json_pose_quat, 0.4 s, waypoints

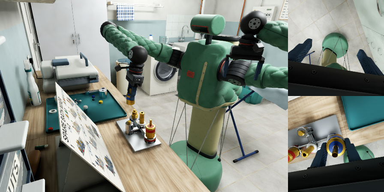R 702 -29 1009, 17 -7 -98, -37 -93 1, 41. L 416 362 1156, -1 0 -100, 50 -86 0, 110. Base. Camera 1226 623 1384, -63 -66 -41, -73 68 2
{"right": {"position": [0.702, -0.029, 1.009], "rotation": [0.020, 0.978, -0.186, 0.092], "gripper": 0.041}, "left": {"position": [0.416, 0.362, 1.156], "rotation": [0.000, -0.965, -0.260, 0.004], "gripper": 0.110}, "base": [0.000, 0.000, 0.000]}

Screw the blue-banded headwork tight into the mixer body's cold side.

{"right": {"position": [0.696, -0.005, 0.968], "rotation": [0.014, 0.984, -0.148, 0.094], "gripper": 0.001}, "left": {"position": [0.416, 0.361, 1.157], "rotation": [0.001, -0.966, -0.260, 0.003]}}
